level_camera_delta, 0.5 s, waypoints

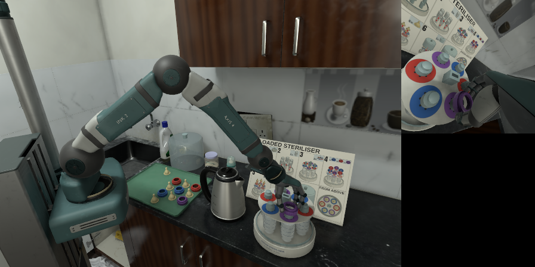R 269 554 638, 5 98 -19, 94 2 35, 47, tips 14 16 124, 24 78 125, 6 79 126. Base. Camera 752, -3 38 92, 100 7 0

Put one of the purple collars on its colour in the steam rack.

R501526500501500500485t501511498i499495499m500495499 B500500500
